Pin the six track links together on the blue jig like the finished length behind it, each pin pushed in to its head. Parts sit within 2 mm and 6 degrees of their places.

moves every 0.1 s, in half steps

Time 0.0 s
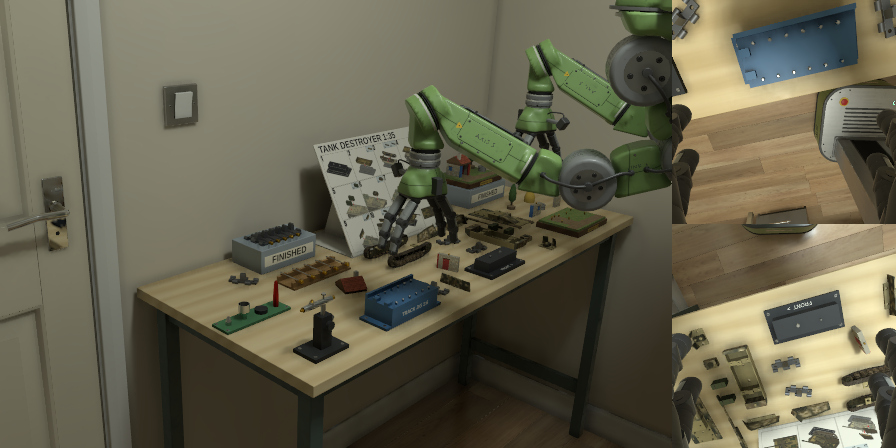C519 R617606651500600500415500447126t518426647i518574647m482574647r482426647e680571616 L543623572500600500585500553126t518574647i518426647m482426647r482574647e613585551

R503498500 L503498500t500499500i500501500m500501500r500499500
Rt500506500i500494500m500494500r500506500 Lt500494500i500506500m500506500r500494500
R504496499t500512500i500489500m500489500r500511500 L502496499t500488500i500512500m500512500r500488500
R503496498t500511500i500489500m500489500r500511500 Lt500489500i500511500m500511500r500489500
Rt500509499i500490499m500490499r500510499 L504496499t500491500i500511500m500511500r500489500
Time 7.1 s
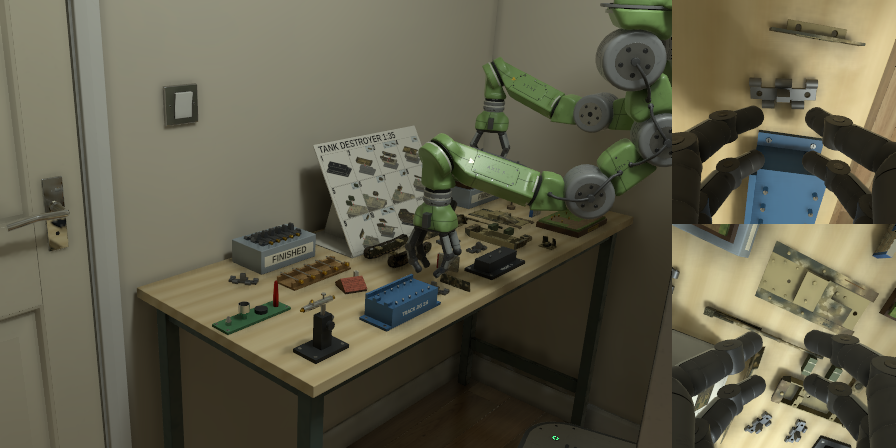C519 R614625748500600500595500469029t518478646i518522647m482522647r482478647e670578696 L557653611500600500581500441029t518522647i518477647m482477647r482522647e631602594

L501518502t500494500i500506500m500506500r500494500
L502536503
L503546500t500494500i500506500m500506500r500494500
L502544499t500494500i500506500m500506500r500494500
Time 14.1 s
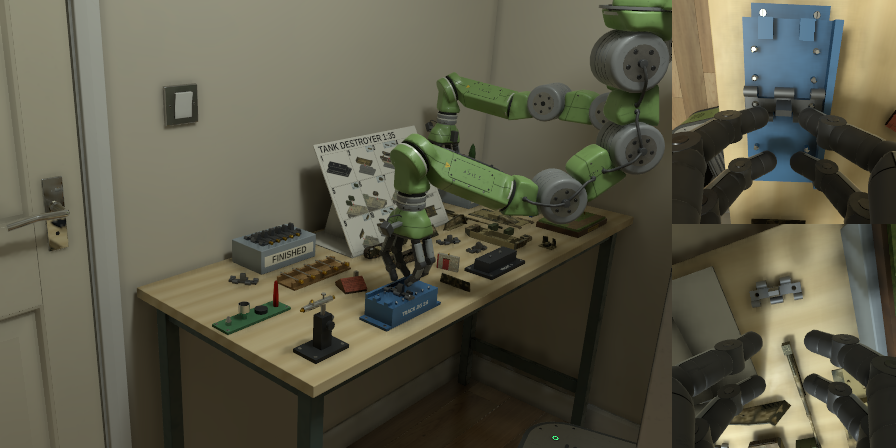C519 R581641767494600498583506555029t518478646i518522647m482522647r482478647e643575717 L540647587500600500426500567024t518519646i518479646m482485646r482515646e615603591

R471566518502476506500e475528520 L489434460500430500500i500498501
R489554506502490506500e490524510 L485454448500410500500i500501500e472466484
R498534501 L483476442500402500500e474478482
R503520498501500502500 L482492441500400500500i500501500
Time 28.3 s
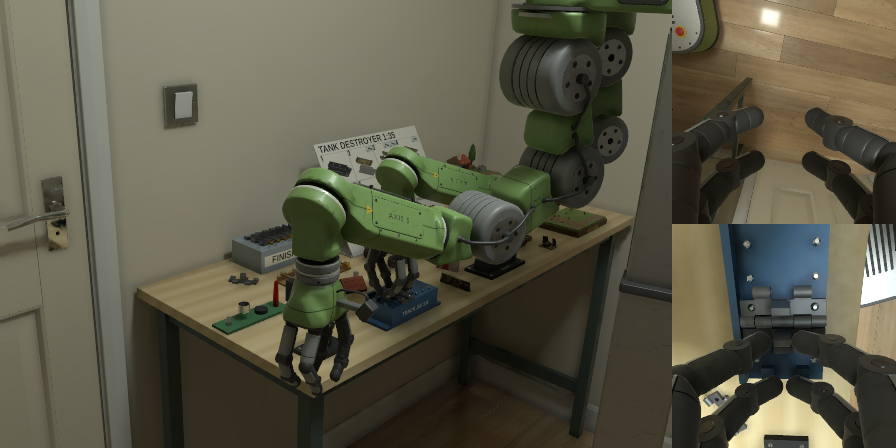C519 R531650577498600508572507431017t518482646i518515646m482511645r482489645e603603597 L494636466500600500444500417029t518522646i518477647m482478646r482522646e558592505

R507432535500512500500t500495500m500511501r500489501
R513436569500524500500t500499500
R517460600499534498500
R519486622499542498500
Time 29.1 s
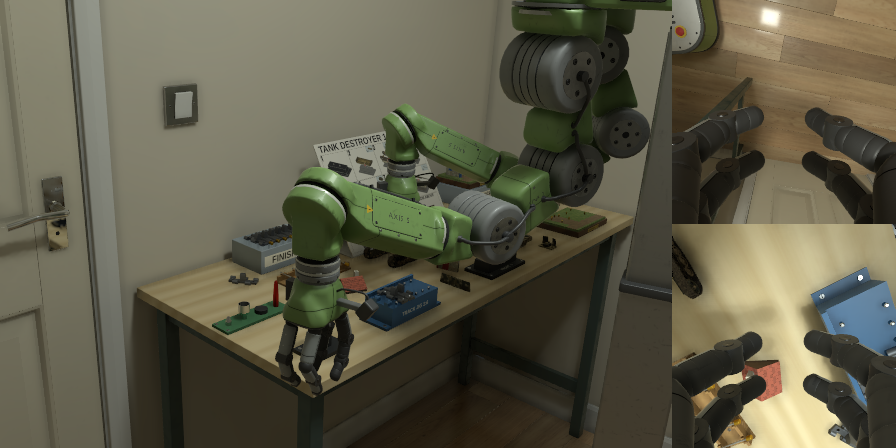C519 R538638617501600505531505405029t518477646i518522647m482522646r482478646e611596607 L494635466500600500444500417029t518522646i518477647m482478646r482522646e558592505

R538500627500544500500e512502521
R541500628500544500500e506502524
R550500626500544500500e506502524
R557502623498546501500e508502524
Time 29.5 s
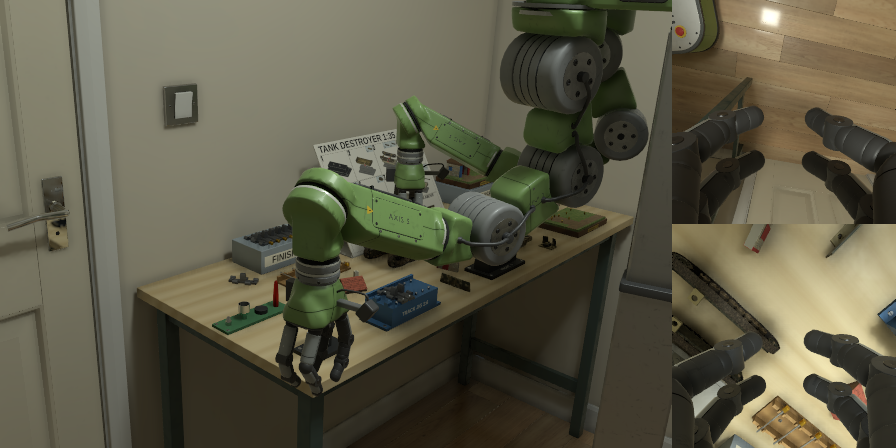C519 R546638643503600503500503400029t518477646i518522647m482522646r482478646e613597612 L495636466500600500444500417029t518522646i518477647m482478646r482522646e558593504

R567500615500546503500e512500521
R578500609501546502500e512502521
R587500605500546500500e513502520
R593500600500548500500e513502520
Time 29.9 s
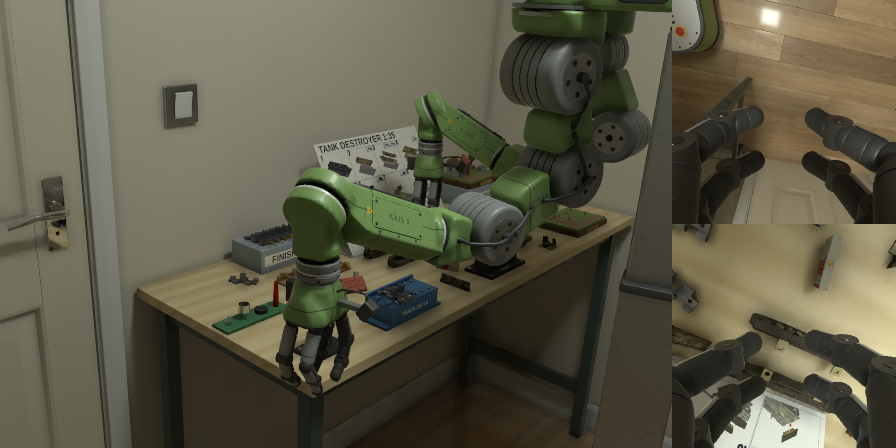C519 R562638666502600501467501406029t518477646i518522647m482522646r482478646e615597616 L495636466500600500444500417029t518522646i518477647m482478646r482522646e558593504

R602500585501548502500e518502514
R611502571501546502500e524504504
R617510553500542500500e528506493
R611522535502534499500
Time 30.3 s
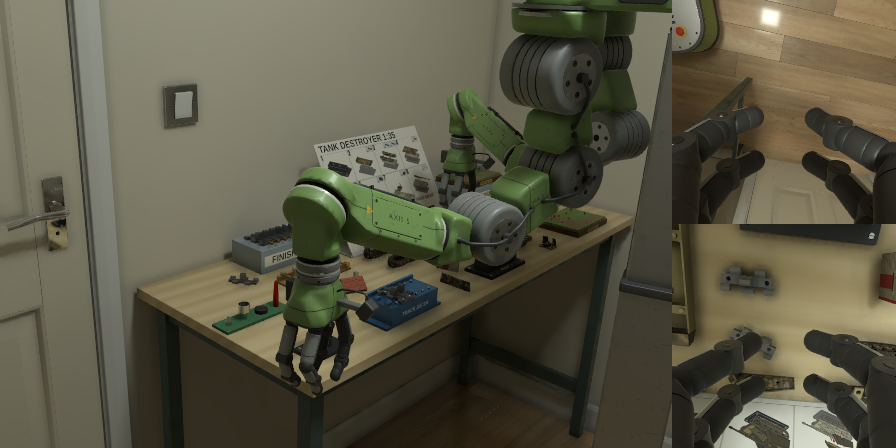C519 R584638682500600500438500422029t518477646i518522647m482522646r482478646e620598617 L495635466500600500444500417029t518522646i518477647m482478646r482522646e558593504

R576546519502522499500
R537566509502510499500
R512562503502504499500
R504544502
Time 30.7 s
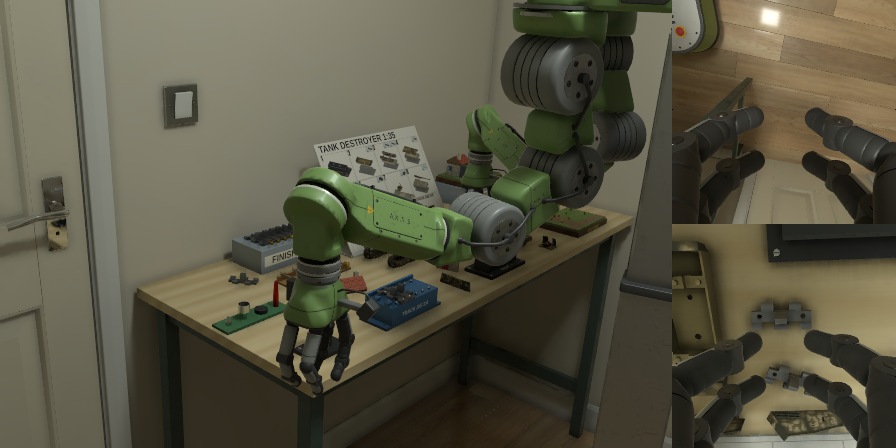C519 R594650684500600500430500429029t518477646i518522647m482522646r482478646e623604615 L495635466500600500444500417029t518522646i518477647m482478646r482522646e558593504

R502520499
R502506499500500500500
hold
hold
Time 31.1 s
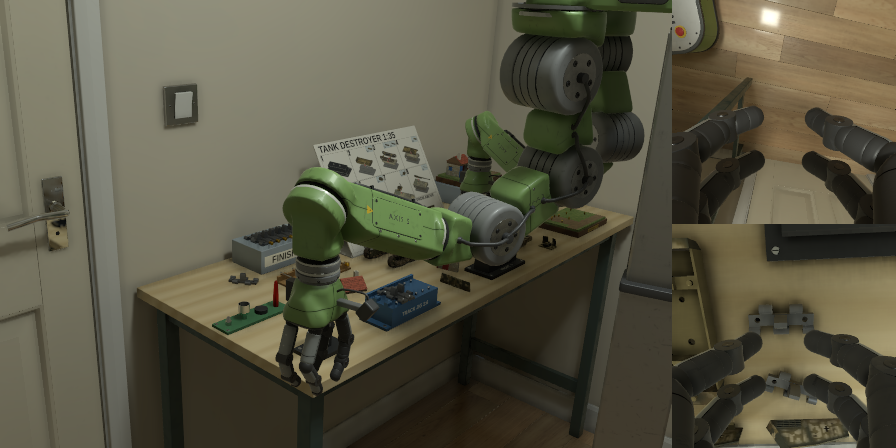C519 R594653684500600500430500429029t518477646i518522647m482522646r482478646e623605614 L495636466500600500444500417029t518522646i518477647m482478646r482522646e558593504

R504518502t500502500i500497499m500498500r500502500
R505538504t500504500i500494499m500495500r500505500
R504546502i500495500
R503544500t500504500i500496500m500495500r500505500
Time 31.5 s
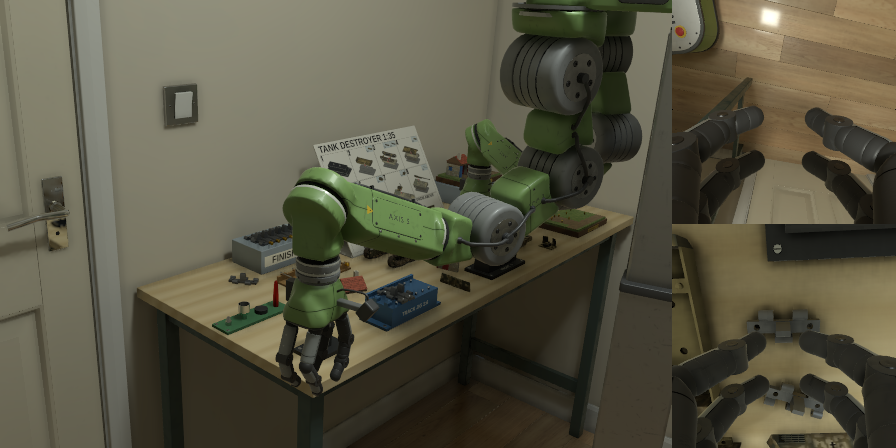C519 R595659685501600500430500429021t518481646i518518646m482519646r482481646e623607614 L495636466500600500444500417029t518522646i518477647m482478646r482522646e558593504

R503532500501500502500t500504500i500496500m500495500r500505500
R504518499i500496500m500495500r500505500
R502506499t500504500i500496500m500495500r500505500
Rt500504500i500496500m500495500r500505500
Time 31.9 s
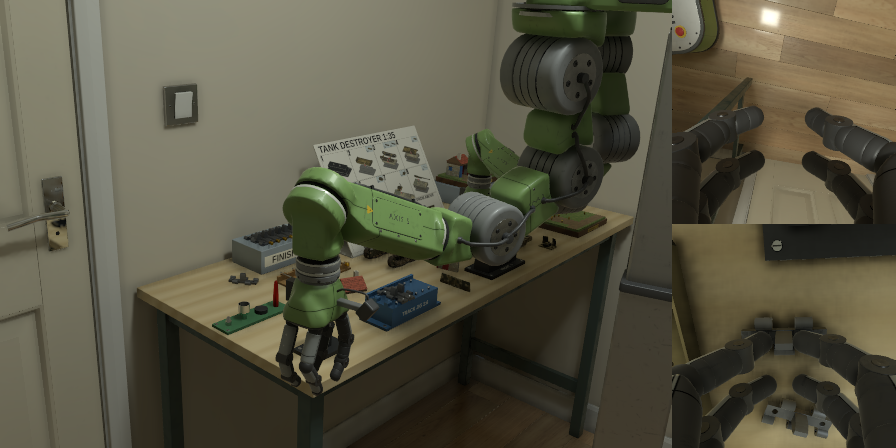C519 R595664685500600500430500429012t518485646i518514646m482513646r482487647e624609613 L495635466500600500444500417029t518522646i518477647m482478646r482522646e558593504

Ri500495500m500495500r500505500
Rt500499500i500501500m500495500r500505500
Ri500501500m500495500r500505500
Rt500501500i500499500m500497500r500503500
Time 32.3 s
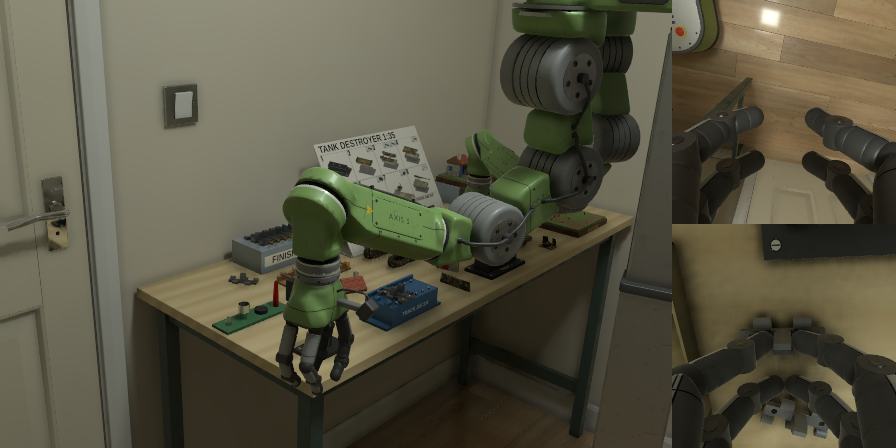C519 R595664685500600500430500429011t518486646i518513647m482508647r482492647e624609613 L495636466500600500444500417029t518522646i518477647m482478646r482522646e558593504

Rt500507498i500489496m500492496r500508496
Rt500514495i500480491m500483491r500517491
Rt500517492i500474487m500477486r500523486
Ri500476487
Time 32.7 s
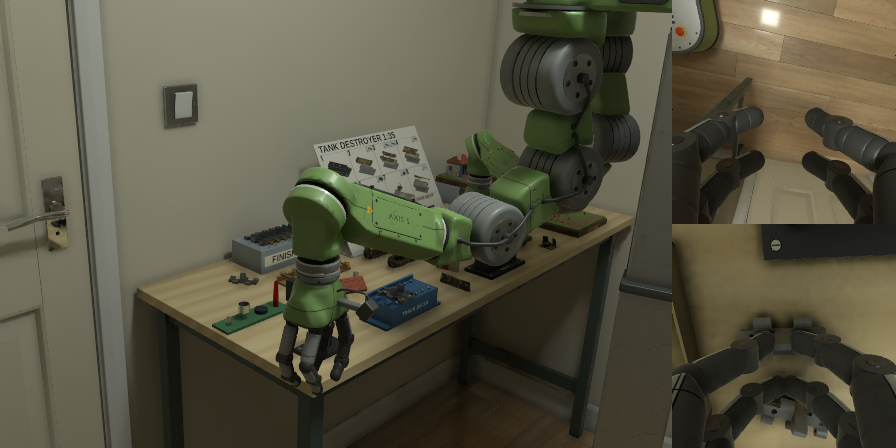C519 R595664685500600500430500429006t518488646i518511646m482505645r482495645e624609613 L495636466500600500444500417029t518522646i518477647m482478646r482522646e558593504

R503494500t500517492i500476488m500478488r500522488
R503468500
R502434499
R496400498498498501500
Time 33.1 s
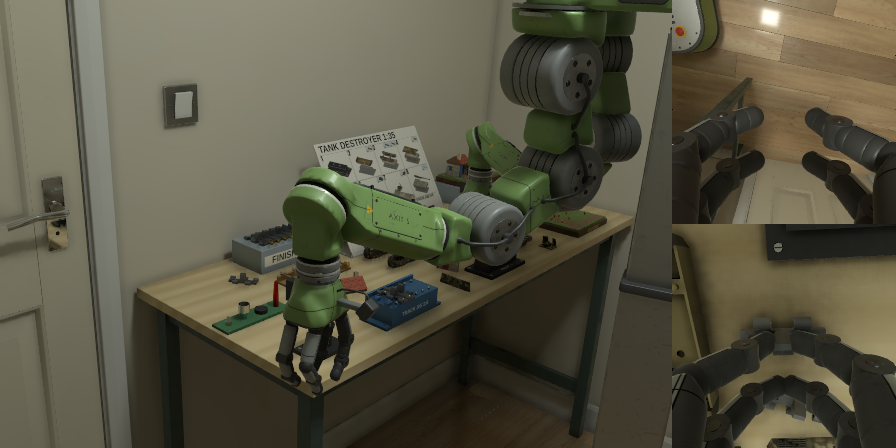C519 R595657685500600501430500429006t518488646i518511646m482505645r482495645e624607614 L495635466500600500444500417029t518522646i518477647m482478646r482522646e558593504

R482382496498494501500
R443408486500482500500
R405446473499470498500
R384478456499460498500
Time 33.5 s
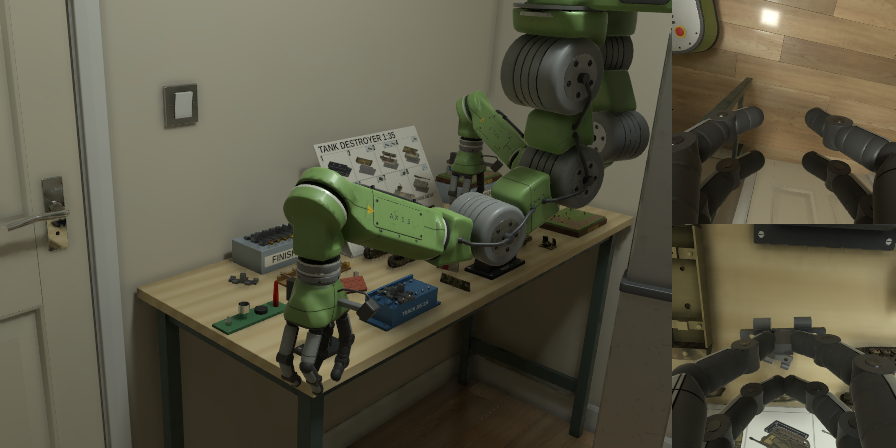C519 R584639682500600501439500421006t518488646i518511646m482505645r482495645e620599618 L495635466500600500444500417029t518522646i518477647m482478646r482522646e558593504

R382492437498456501500
R392500417498452501500
R404498403498450501500
R414498392498452501500
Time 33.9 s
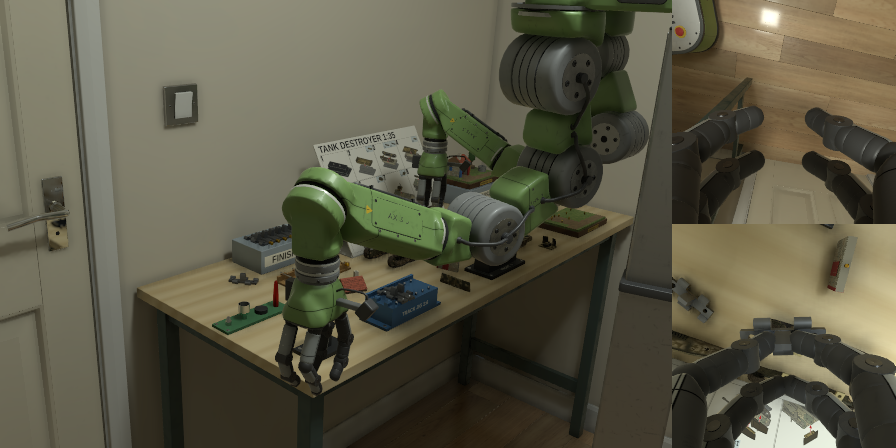C519 R560638666501600500469500405006t518488646i518511646m482505645r482495645e615598616 L494636466500600500444500417029t518522646i518477647m482478646r482522646e558593505

R422500386498452501500
R431500379498452501500e490498477
R443500375497454502500e494498476
R455500370497456502500e497500477
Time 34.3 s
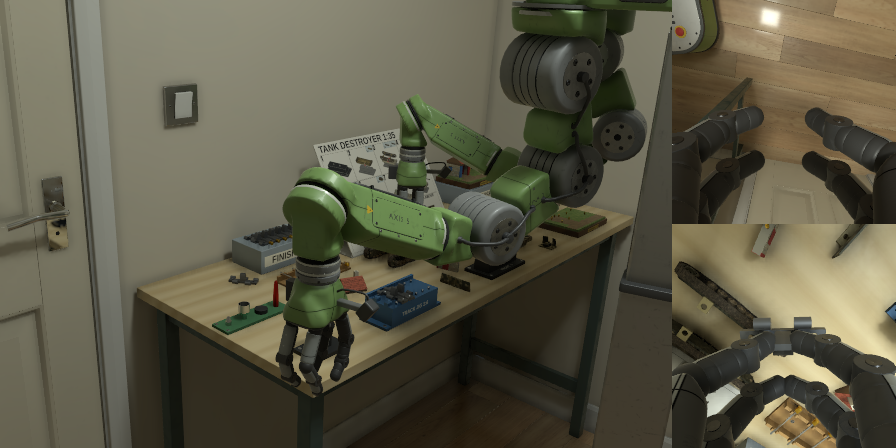C519 R545638641501600500503500400006t518488646i518511646m482505645r482495645e612597611 L495636466500600500444500417029t518522646i518477647m482478646r482522646e558593505

R462500367498456501500e496502478
R468500365498456501500e492500476
R470500364498458501500e484500477
R470500364497458502500e476500476
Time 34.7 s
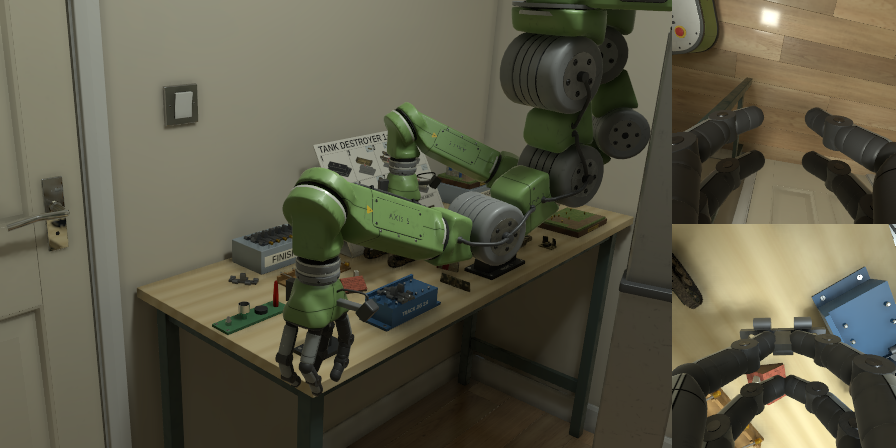C519 R537638612501600501533501406006t518488646i518511646m482505645r482495645e610597606 L495636466500600500444500417029t518522646i518477647m482478646r482522646e558593505

R471500365496456501500e469498473
R474498373497458500500e465496471
R477498383498460501500e465494469
R481500398498464501500
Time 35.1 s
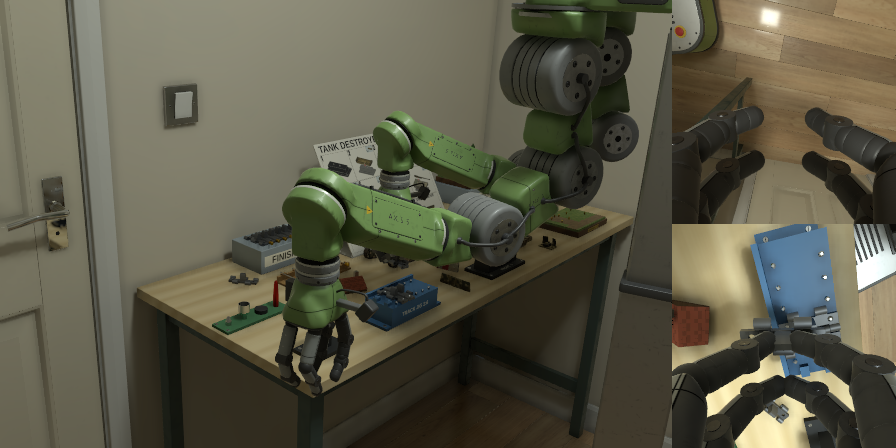C519 R531638585501600501560500420006t518488646i518511646m482505645r482495645e603596600 L494636466500600500444500417029t518522646i518477647m482478646r482522646e558593505

R485506415497470500500
R488522446496480501500
R492538473497490502500
R497536492
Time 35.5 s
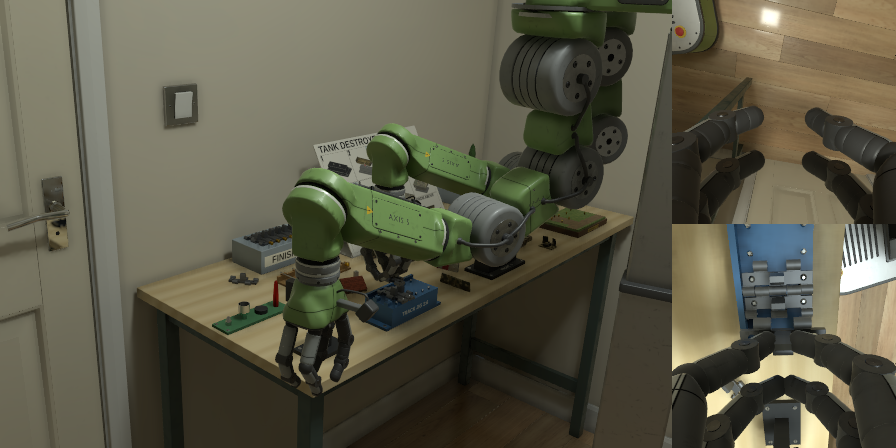C519 R527643573501600500572499430006t518488646i518511646m482505645r482495645e599598596 L494636466500600500444500417029t518522646i518477647m482478646r482522646e558593505

R500526500
R501514502
hold
R503498500
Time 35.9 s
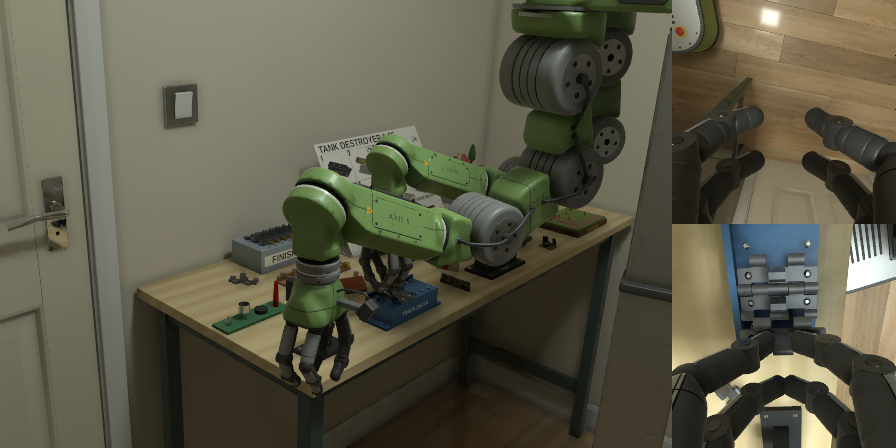C519 R527646572500600499572499430006t518488646i518511646m482505645r482495645e599599596 L495636466500600500444500417029t518522646i518477647m482478646r482522646e558593505

hold
R503500500
R501510502
R501518504
R501518504
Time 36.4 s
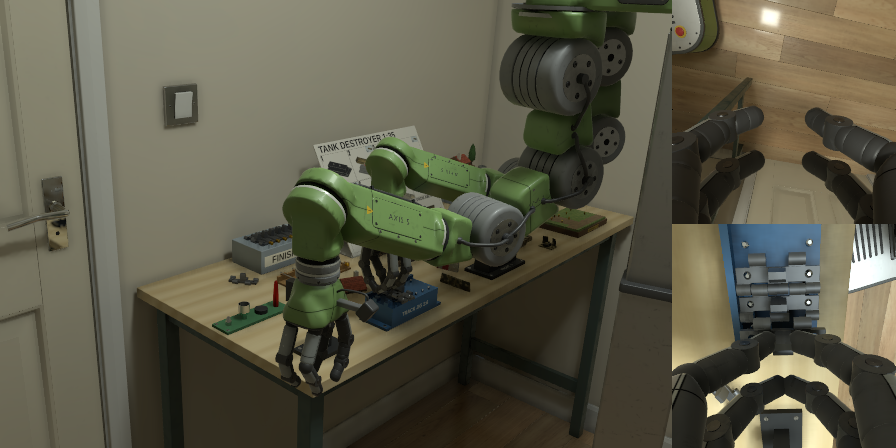C519 R527648573500600499572499430006t518488646i518511646m482505645r482495645e599600596 L495636466500600500444500417029t518522646i518477647m482478646r482522646e558593505

R501514502
R500508503
R501506502
R501508502
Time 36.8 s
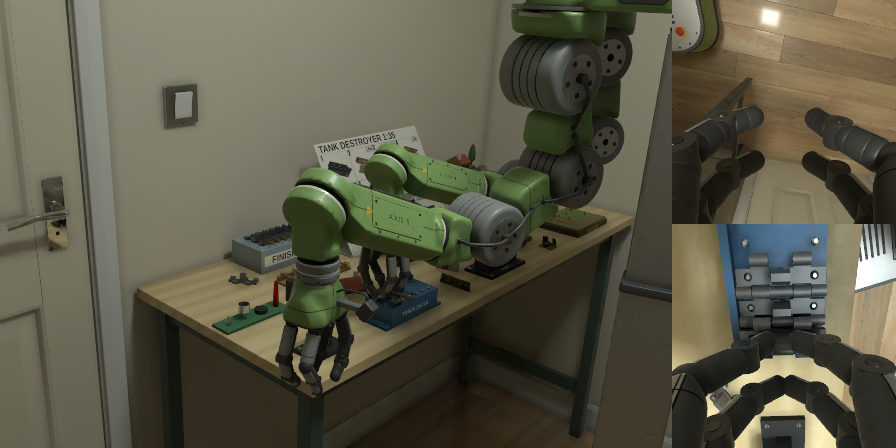C519 R527651573500600499572499430006t518488646i518511646m482505645r482495645e599601596 L495636466500600500444500417029t518522646i518477647m482478646r482522646e558593505

R503512500
R503510500
hold
hold
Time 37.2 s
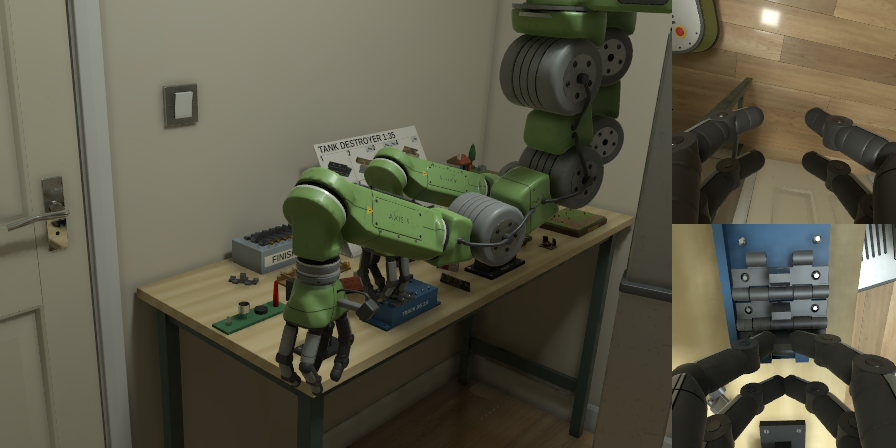C519 R527653573500600499572499430007t518488646i518511647m482505646r482494646e599602596 L495636466500600500444500417029t518522646i518477647m482478646r482522646e558593505

Rt500513494i500481491m500483491r500517491
R503498500t500504499i500493498m500494498r500506498
Rt500499500i500501500m500501500r500499500
Rt500499500i500501500m500501500r500499500
R501498502t500499499i500502499m500501499r500499499
R501490502t500498499m500502499r500498499
R502466503t500494500i500505500m500507500r500493500
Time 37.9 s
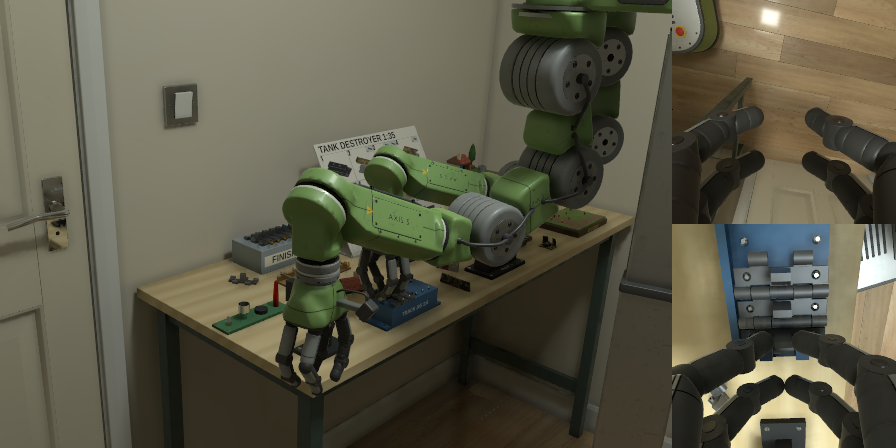C519 R527651573500600499572499430012t518485646i518514646m482508645r482492645e599602596 L494636466500600500444500417029t518522646i518477647m482478646r482522646e558593505

R506444508500498500500t500490501i500509501m500514501r500486501
R511434534500490500500t500493500i500508500
R520438568502482499500t500497500i500505500
R526460599502474499500m500504500r500496500
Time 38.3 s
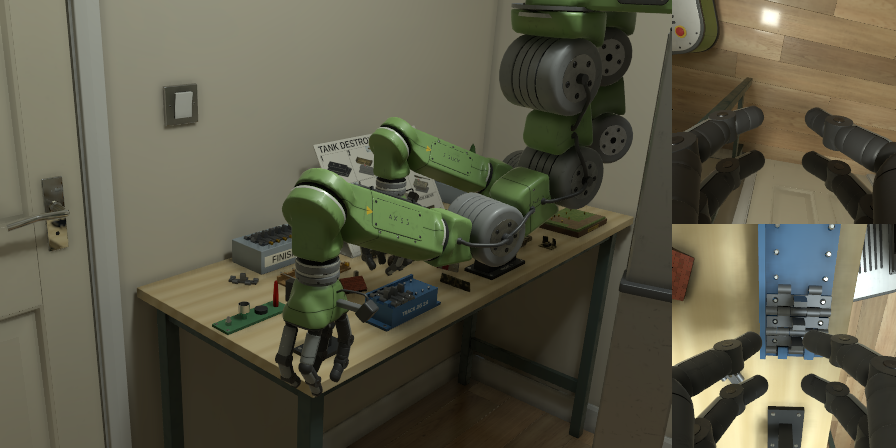C519 R529638583500600500578500437028t518477646i518522647m482521646r482479646e601597599 L494636466500600500444500417029t518522646i518477647m482478646r482522646e558593505

R531486618500468500500
R534500628500466500500
R534500628502466499500
R534500628502466499500
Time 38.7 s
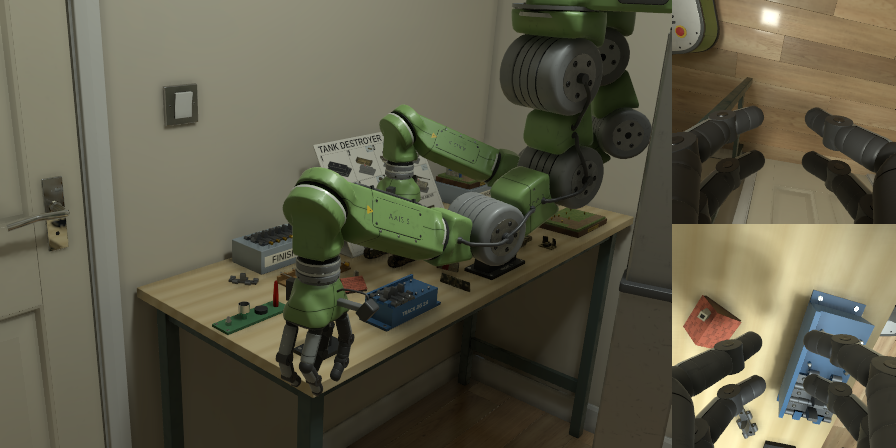C519 R536638609500600499591499458029t518477646i518522647m482522646r482478646e609595605 L495636466500600500444500417029t518522646i518477647m482478646r482522646e558593504

R536500627503466500500
R536500627503466500500
R538500627503466500500
R544502625502466499500
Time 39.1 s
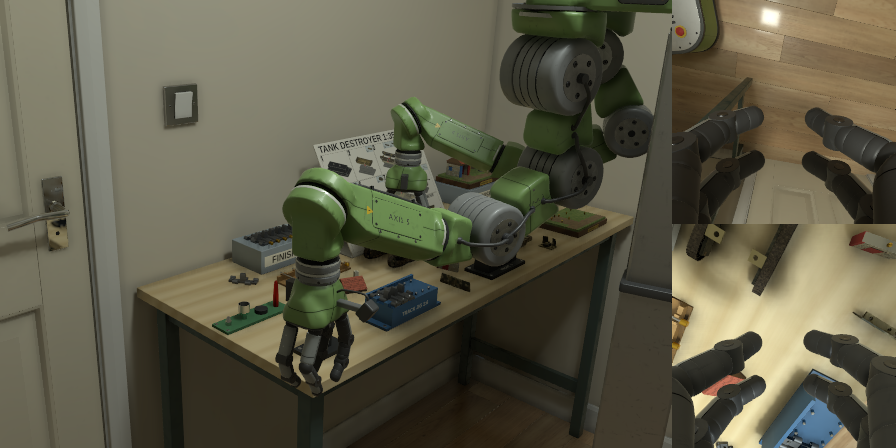C519 R543638636500600499598500481029t518477646i518522647m482522646r482478646e614592610 L495636466500600500444500417029t518522646i518477647m482478646r482522646e558593504

R550502623502464499500
R559500619503464500500
R570500613503466500500
R579500608503466500500
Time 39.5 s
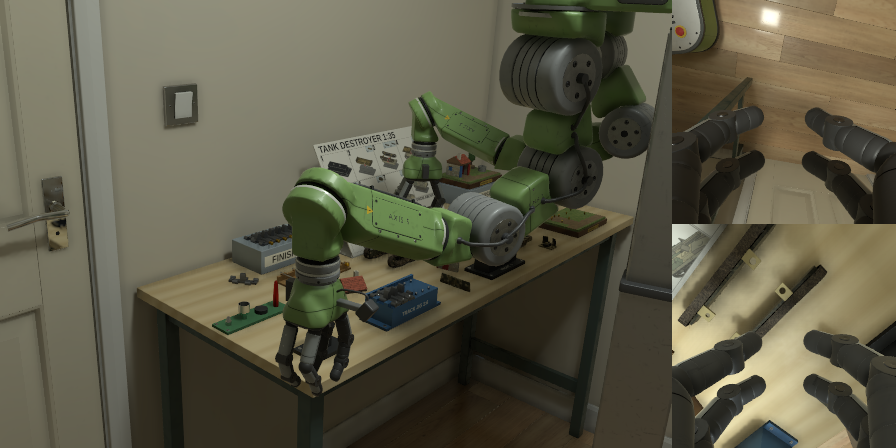C519 R556638660500600499600500506029t518477646i518522647m482522646r482478646e616589613 L495636466500600500444500417029t518522646i518477647m482478646r482522646e558593504

R584500604503464500500e509502518
R589502601502464499500e509506521 Le501494502
R589502598502466499500
R587510592502468499500
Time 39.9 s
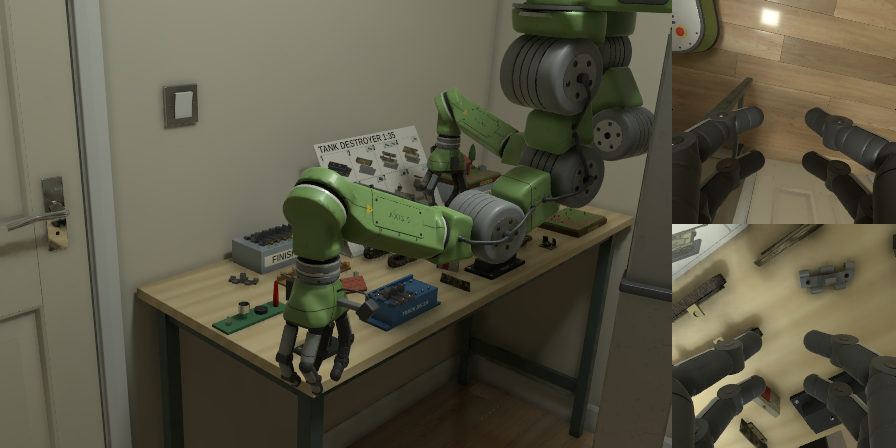C519 R574638680499600499595501531029t518477646i518522647m482522646r482478646e618589618 L495636466500600500444500417029t518522646i518477647m482478646r482522646e558592505

R580524583502470499500
R555548554503480500500
R525566526
R508560507502498499500
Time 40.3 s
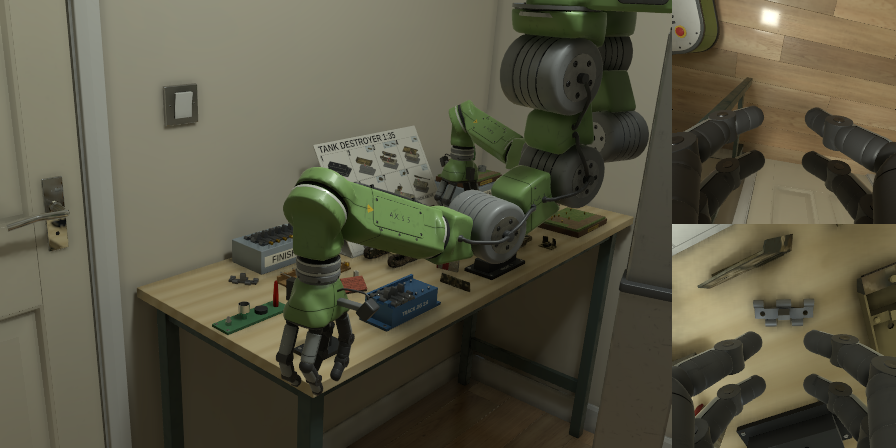C519 R583649690499600499591501542029t518477646i518522647m482522646r482478646e619591622 L495635466500600500444500417029t518522646i518477647m482478646r482522646e558592505

R503540500
R502520499
hold
hold
hold
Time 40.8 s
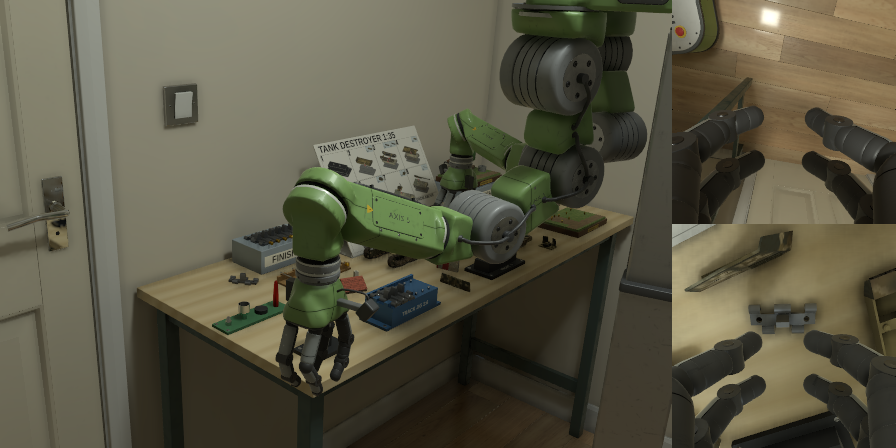C519 R583652690500600500591500542029t518477646i518522647m482522646r482478646e619593622 L495636466500600500444500417029t518522646i518477647m482478646r482522646e558592505

R502518499t500504500i500495500m500496500r500504500
R502538499503500500500
R500548500t500504500i500495500m500496500r500504500
R500544500t500504500i500495500m500496500r500504500
